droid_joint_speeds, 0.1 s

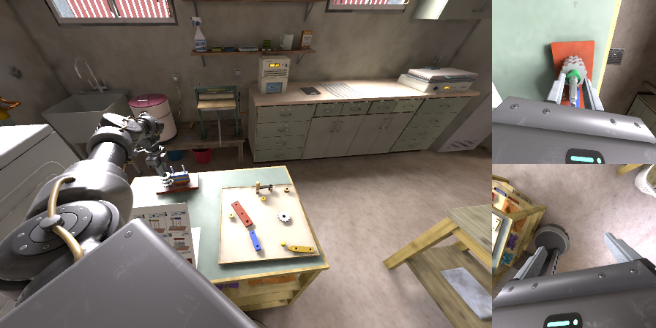R joints -26 135 18 109 -61 32 135, 450 -467 1202, 0 0 -100, 0 -100 0, 110. L joints 81 64 -124 35 -60 30 11, 398 778 920, 0 0 -100, 86 51 0, 33. Torso joints 841. Base. Head 35 41. Camera 120 49 1544, 61 43 -66, 57 -82 0

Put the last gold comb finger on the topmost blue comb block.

[-0.01, 0.01, 0.01, -0.01, 0.00, 0.00, 0.01, 0.00, 0.61, 0.24, 0.08, 0.44, -0.51, -0.47, -0.10, 0.70, -0.001, 0.000, 0.000, 0.00, 0.00, 0.00]
